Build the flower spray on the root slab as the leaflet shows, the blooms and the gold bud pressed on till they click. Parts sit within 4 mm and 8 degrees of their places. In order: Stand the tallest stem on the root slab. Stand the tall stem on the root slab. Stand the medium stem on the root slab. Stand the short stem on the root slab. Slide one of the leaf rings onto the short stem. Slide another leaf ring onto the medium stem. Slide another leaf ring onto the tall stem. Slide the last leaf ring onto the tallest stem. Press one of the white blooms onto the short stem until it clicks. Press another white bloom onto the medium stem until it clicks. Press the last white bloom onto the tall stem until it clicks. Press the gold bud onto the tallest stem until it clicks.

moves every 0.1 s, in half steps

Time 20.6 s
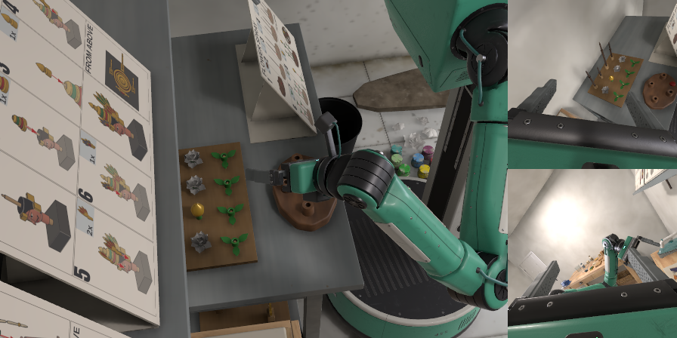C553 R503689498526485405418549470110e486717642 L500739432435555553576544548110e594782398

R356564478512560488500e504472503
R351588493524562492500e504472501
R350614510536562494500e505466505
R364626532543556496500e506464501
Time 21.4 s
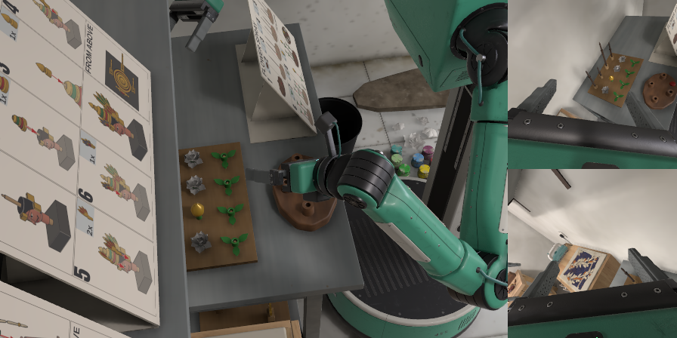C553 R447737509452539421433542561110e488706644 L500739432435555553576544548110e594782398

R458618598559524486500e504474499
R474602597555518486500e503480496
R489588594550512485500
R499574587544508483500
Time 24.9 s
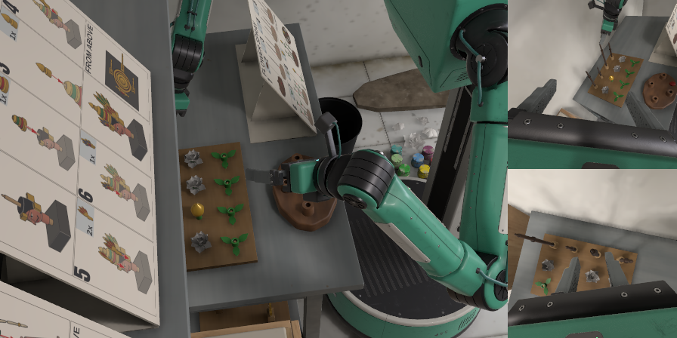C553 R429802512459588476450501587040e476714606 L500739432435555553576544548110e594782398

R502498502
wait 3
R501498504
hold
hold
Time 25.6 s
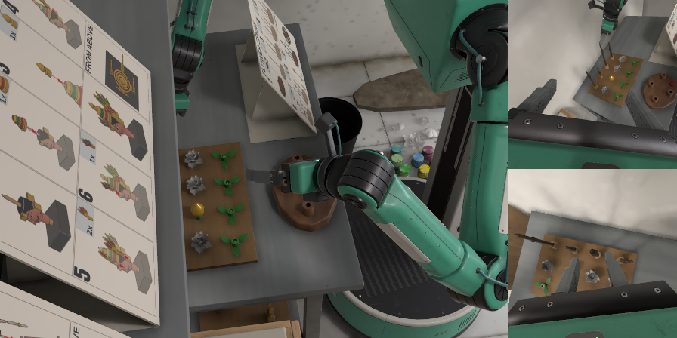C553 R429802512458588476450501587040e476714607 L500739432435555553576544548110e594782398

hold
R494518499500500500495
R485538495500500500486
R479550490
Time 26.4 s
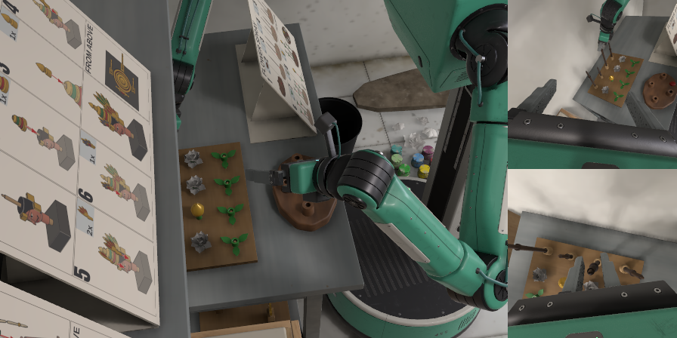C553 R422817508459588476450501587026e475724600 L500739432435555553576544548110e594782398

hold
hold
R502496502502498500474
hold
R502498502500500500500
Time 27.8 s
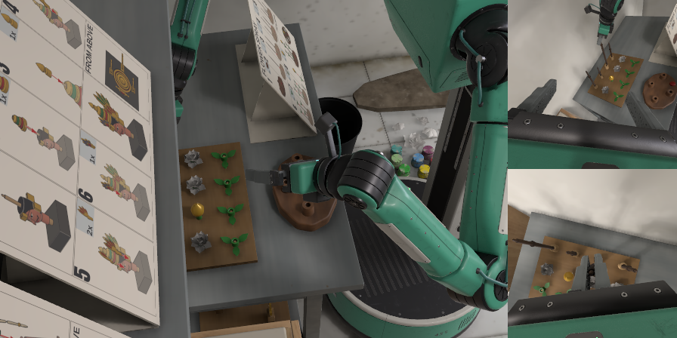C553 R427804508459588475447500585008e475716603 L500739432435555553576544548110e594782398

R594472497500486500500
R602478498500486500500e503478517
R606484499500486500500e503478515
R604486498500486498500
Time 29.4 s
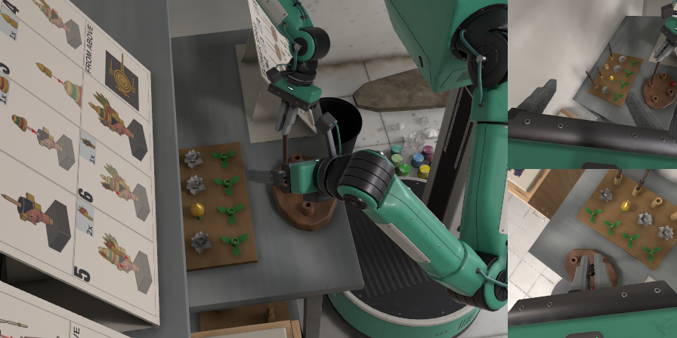C553 R505799505470588462421500561008e475714598 L500739432435555553576544548110e593782398

hold
hold
R501508504
R503518505
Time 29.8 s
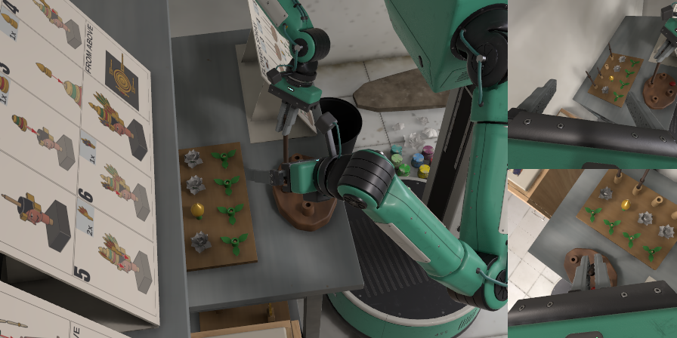C553 R505801505471588462421500561008e475715598 L500739432435555553576544548110e593782398

R503522505
R501522504
R502528502
R502534502
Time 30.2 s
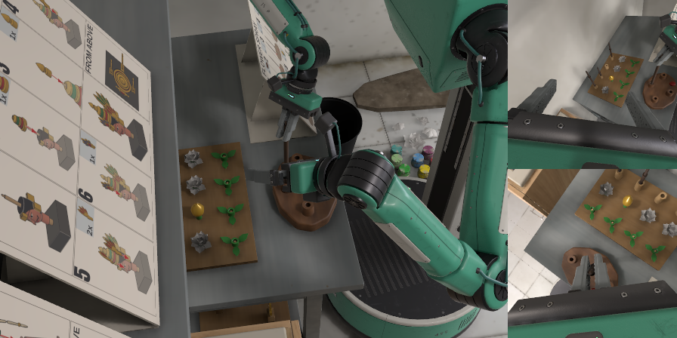C553 R505807506471588462421500561008e475719597 L500739432435555553576544548110e593782398

R502532502
R501526504
R501512504
hold
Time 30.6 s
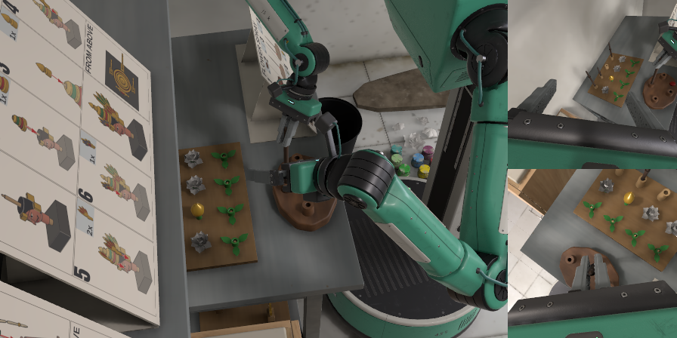C553 R505811506470588462421500561008e475724597 L500739432435555553576544548110e593782398

hold
R502502502
R502502502500500498532
R502500502
hold
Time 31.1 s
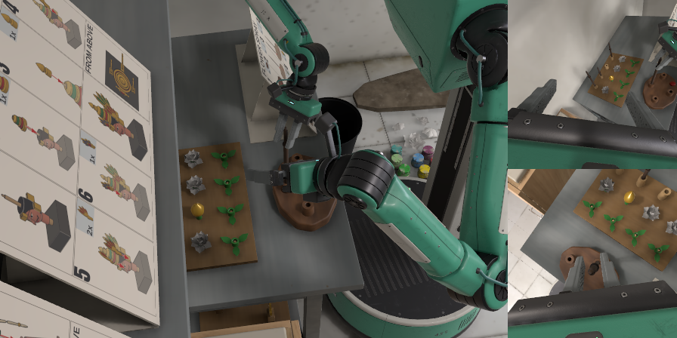C553 R505811506471588462421500561036e475724597 L500739432435555553576544548110e593782398

R502496502
hold
hold
hold
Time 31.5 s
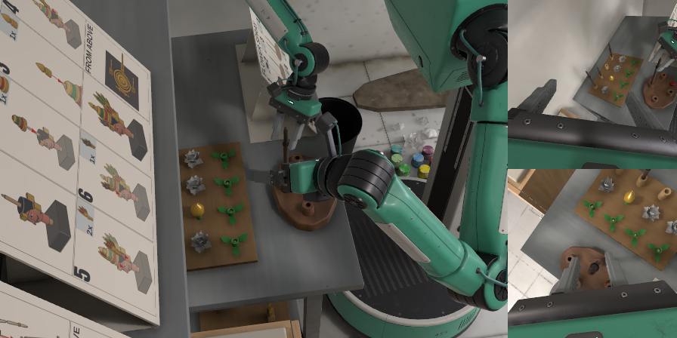C553 R505811506471588462421500561040e475723597 L500739432435555553576544548110e593782398

hold
hold
R505476507
R505454507
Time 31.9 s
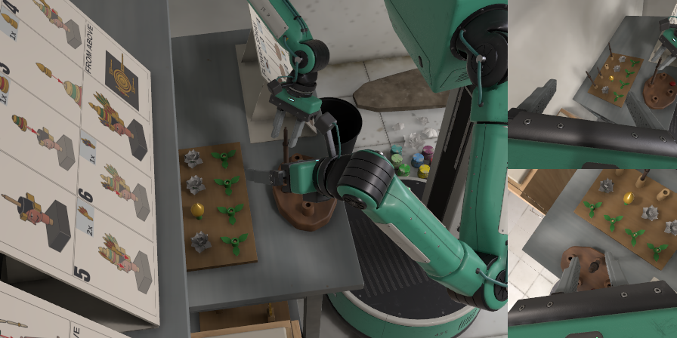C553 R505808506471588462421501561040e475722598 L500739432435555553576544548110e593782398

R486454485500502502500
R462466461500504502500
R439480442500506500500
R425494434500506500500
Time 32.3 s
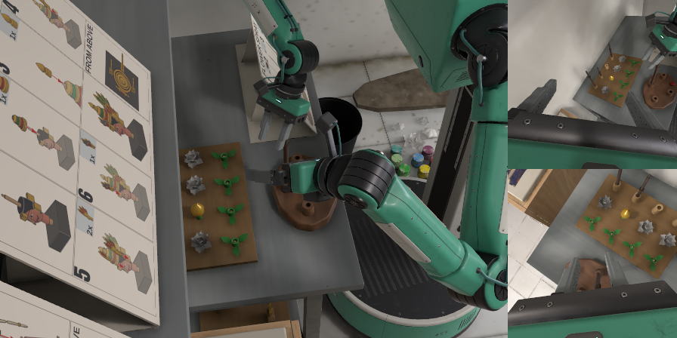C553 R495802496469588463423500564040e475716594 L500739432435555553576544548110e593782398

R416500434498506502500
R413504440498506502500
R410508447498506502500
R408510449498506502500e503508462
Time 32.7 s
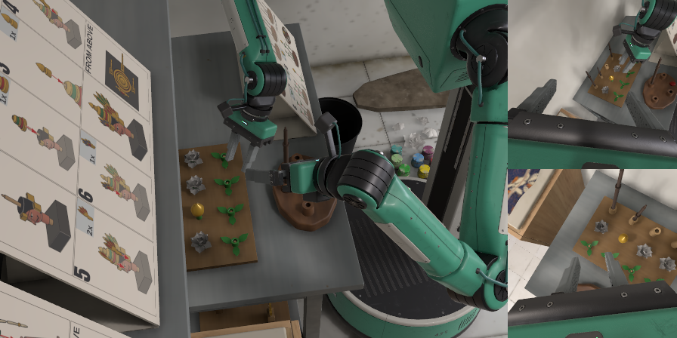C553 R476804483467587464426500567040e475716586 L500739432435555553576544548110e593782398

R405514452500508502500 Le500498500
R404516458500508502500
R401520464498506502500
R398516467498506502500e507526461
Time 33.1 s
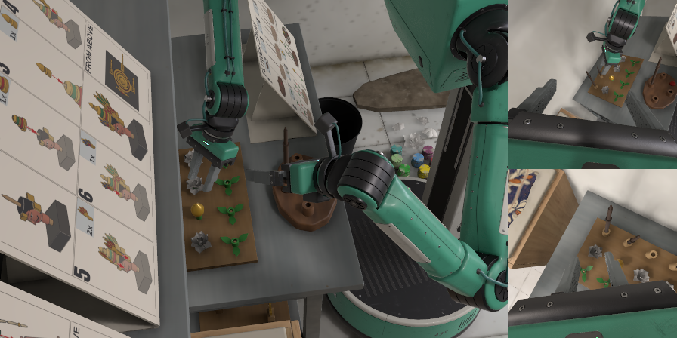C553 R454807473465587466430500571040e476720578 L500739432435555553576544548110e594782398

R403522474500506502500e509534459
R408522479500506502500e511540461
R431524488498504502500e510538469
R456520494e508526477
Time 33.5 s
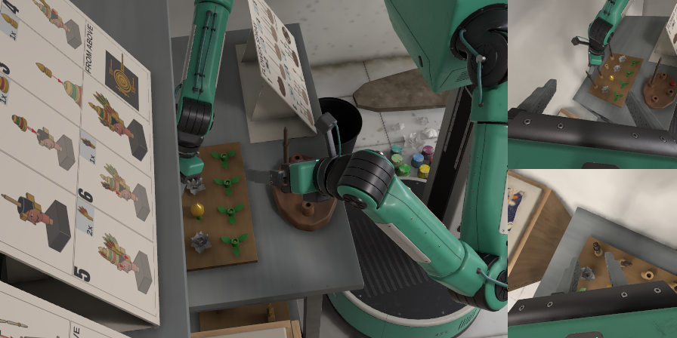C553 R436812468464587466432500574040e478727571 L500739432435555553576544548110e594782398

R480512500e505518485
hold
hold
hold
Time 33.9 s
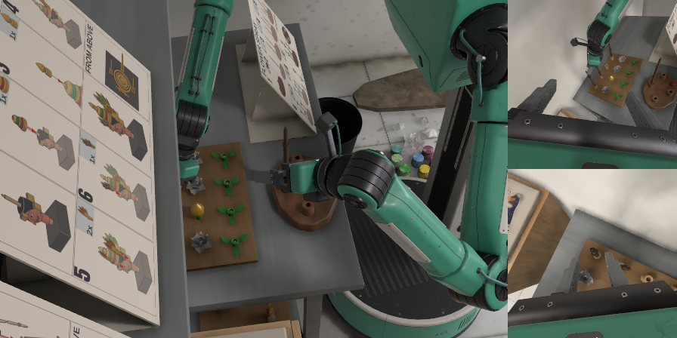C553 R435813468463587466432500574040e479729570 L500739432435555553576544548110e594782398

R494518497500500500495
R486538489500500500486
R480550484
R479550484
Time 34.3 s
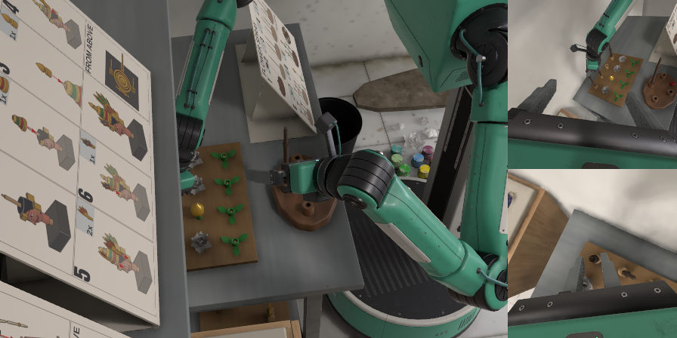C553 R431822465463587466432500574026e481735565 L500739432435555553576544548110e594782398

R482542487
R489528492
R496512497
hold
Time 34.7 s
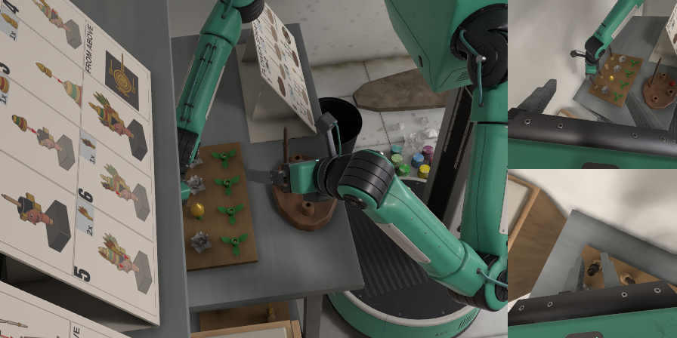C553 R429828463463587466432500574026e484742560 L500739432435555553576544548110e594782398

R502498502
R502498502500500500474
hold
hold
hold
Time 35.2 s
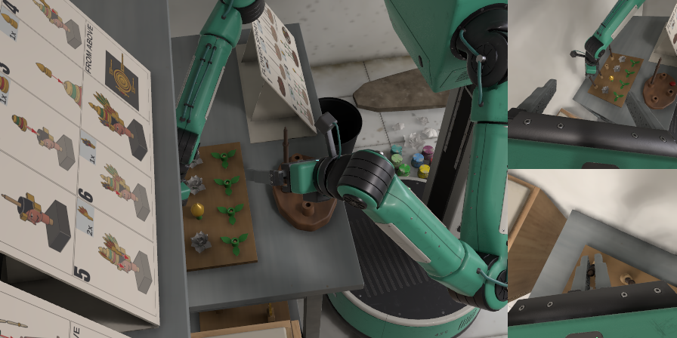C553 R428828463463587466432500574008e484742560 L500739432435555553576544548110e594782398

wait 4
R503496505
hold
hold
hold
R504476503
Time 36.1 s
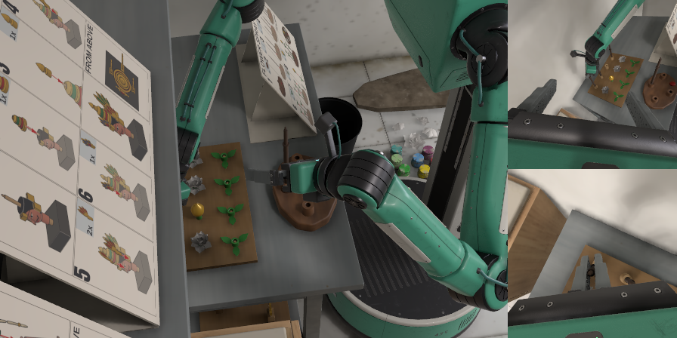C553 R428828463463587466432500574008e484742560 L500739432435555553576544548110e594782398

R504456503
R508444503e489462502
R520446502500502500500e491460506
R549454501500504500500e490458508
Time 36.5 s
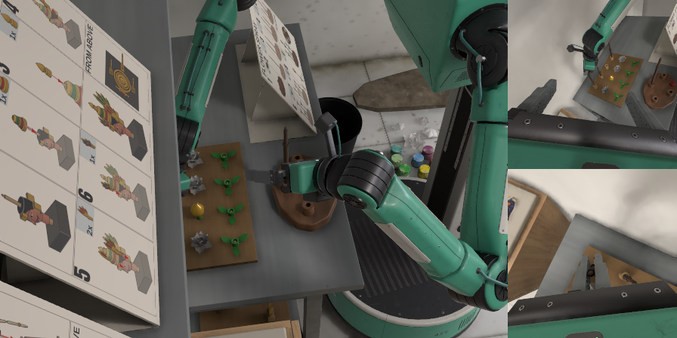C553 R430817463463587466433500574008e482734563 L500739432435555553576544548110e594782398

R579466500500506500500e492462511
R595474505500506500500e494464513
R602480508500506498500e495472505
R603484513500508498500e497474504 Le496500499
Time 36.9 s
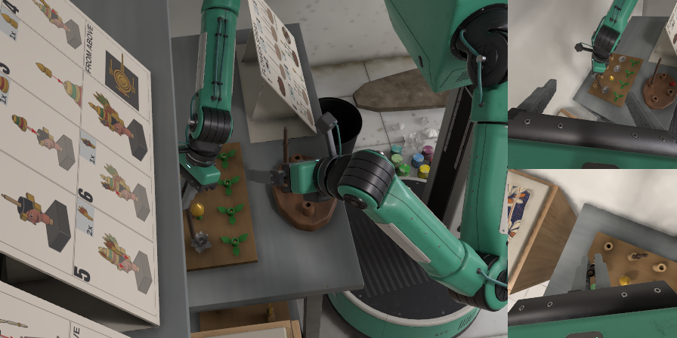C553 R449812463461586468436500577008e480725566 L500739432435555553576544548110e594782398

R605488517500508500500
R602488522500506500500
R605492527500506498500
R601490528500508498500
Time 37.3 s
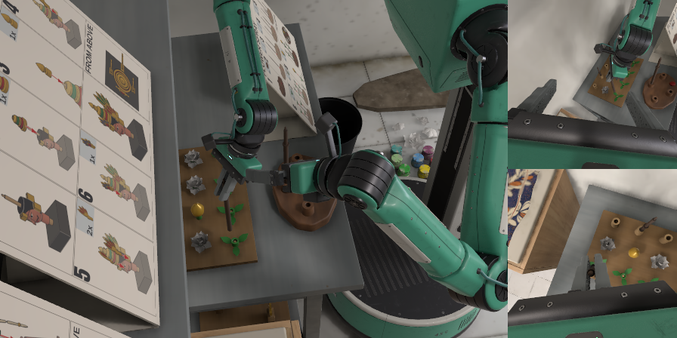C553 R472810468460587470440500580008e479721567 L500739432435555553576544548110e594782398

R600494530502508500500
R601496535502506500500
R599496538500506500500e504494487
R596496542500506500500e504500487
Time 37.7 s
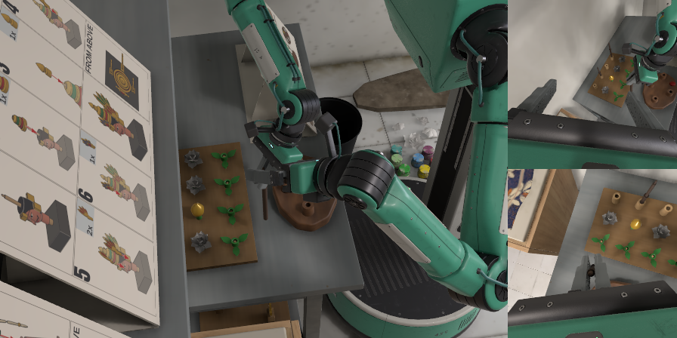C553 R493809475458586472445500583008e480720566 L500739432435555553576544548110e594781398

R593500545500506498500e504508489
R591504549500506498500
R583506547500506500500
R562510540
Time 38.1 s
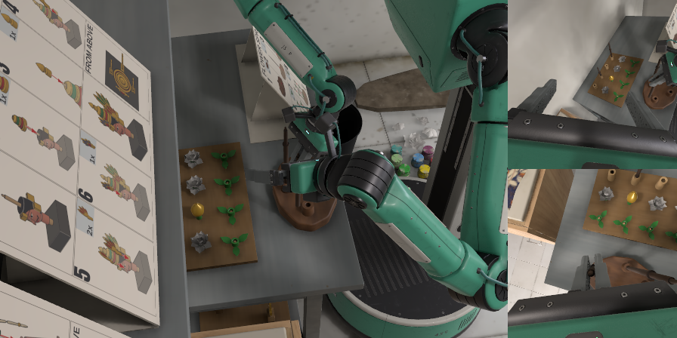C553 R512809485458587474448501586008e481722563 L500739432435555553576544548110e594782398

R540512527
R518508515
hold
R502500502
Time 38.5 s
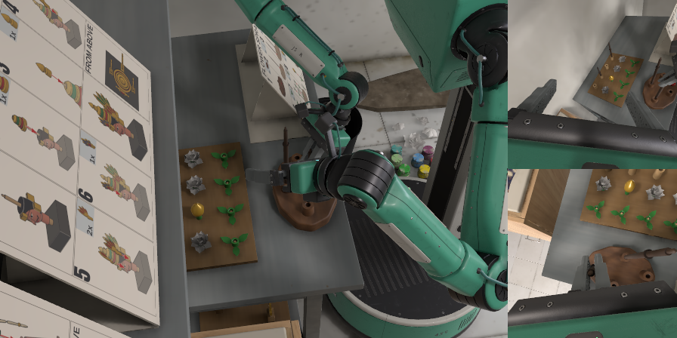C553 R517811488457587474449500586008e481724562 L500739432435555553576544548110e594782398

hold
hold
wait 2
R500498502
hold
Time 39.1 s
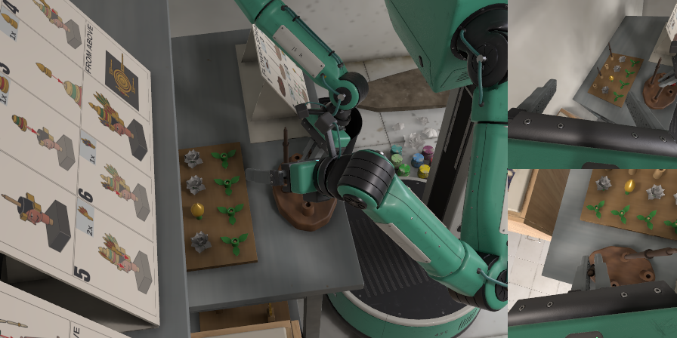C553 R517811488457587474449500586008e481724562 L500739432435555553576544548110e594782398

hold
hold
R500508502
R498516500
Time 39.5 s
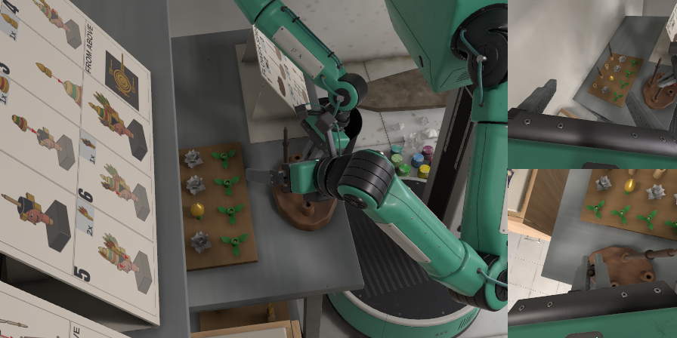C553 R517813488457587474449500586008e481725562 L500739432435555553576544548110e594781398

R500518500
R502520502502500500500
R501528504
R501534504
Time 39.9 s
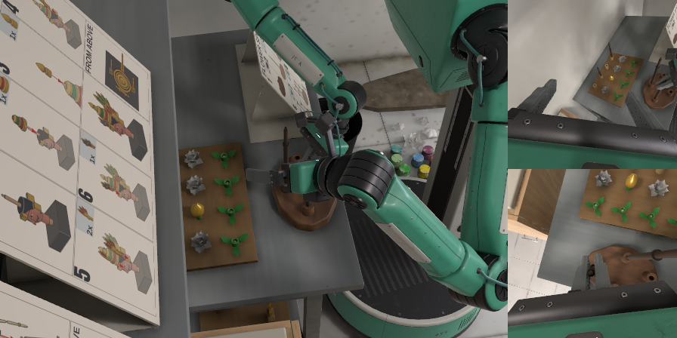C553 R517818488457587475449499586008e482728561 L500739432435555553576544548110e594781398

R502530502
R502522502
R502510502
hold
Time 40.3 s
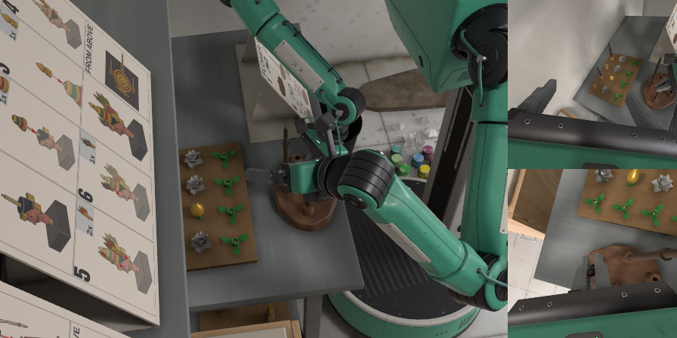C553 R517822488457587475449499586008e482732560 L500739432435555553576544548110e594781398

hold
R502500502500500500532
hold
R502498502
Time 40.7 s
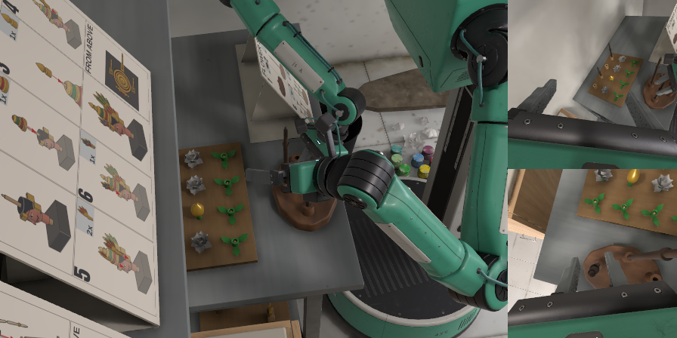C553 R517823488457587475449499586040e482732560 L500739432435555553576544548110e594782398

hold
hold
hold
R507474505
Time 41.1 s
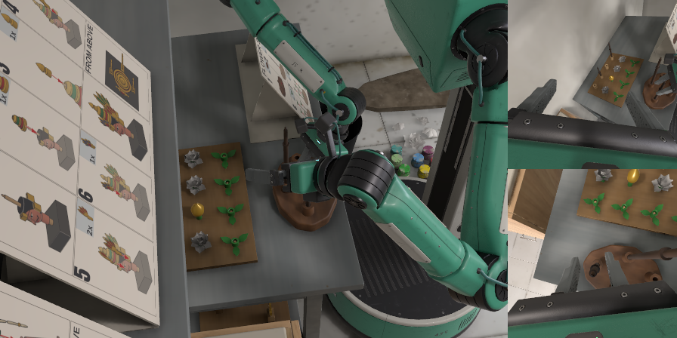C553 R517822488457587475449499586040e482732560 L500739432435555553576544548110e594782398

R512446510
R509422518500502498500
R498410524501504496500
R468416529500504498500
